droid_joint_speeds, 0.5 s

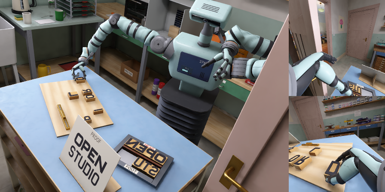R joints 32 108 -99 81 43 67 83, 320 -613 29, 44 68 -59, 84 -55 0, 30, tips 13 9 104, 13 66 105, 5 37 60. L joints 119 76 -64 130 -143 107 -77, 458 119 413, 52 -51 -69, -76 -64 -10, 81, tips 13 10 103, 18 -89 104, 3 -89 105. Torso joints 238. Base. Camera 1283 205 771, -78 -31 -55, -45 88 15

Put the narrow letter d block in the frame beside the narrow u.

[0.08, 0.25, 0.12, 0.28, -0.08, -0.15, 0.17, 0.81, 0.000, 0.003, -0.002, 0.002, -0.004, -0.002, 0.000, 0.000, -0.008, 0.00, 0.00, 0.00, 0.00, 0.00, 0.00, 0.00, 0.00, 0.000, 0.000, 0.000, 0.000, 0.000, 0.000, 0.000, 0.000, 0.000, 0.000, 0.000, 0.000, 0.000]
